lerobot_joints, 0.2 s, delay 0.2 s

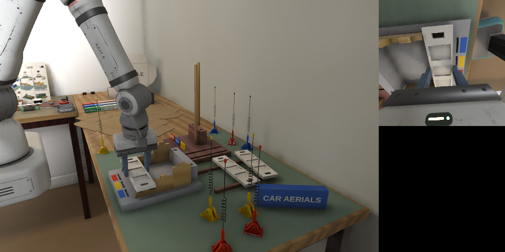R joints 37 28 129 20 31 -139, 388 -197 60, 2 20 -98, -99 10 0, 51. Torso joints 479. Base. Camera 159 -866 431, 50 80 -33, 85 -53 -1
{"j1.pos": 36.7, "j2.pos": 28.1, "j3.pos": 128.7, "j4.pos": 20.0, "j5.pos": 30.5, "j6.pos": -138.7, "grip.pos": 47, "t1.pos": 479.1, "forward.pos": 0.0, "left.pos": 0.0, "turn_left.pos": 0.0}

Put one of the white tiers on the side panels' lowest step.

{"j1.pos": 36.7, "j2.pos": 29.5, "j3.pos": 128.8, "j4.pos": 20.9, "j5.pos": 29.2, "j6.pos": -139.7, "grip.pos": 39, "t1.pos": 479.1, "forward.pos": -0.1, "left.pos": 0.0, "turn_left.pos": 0.0}
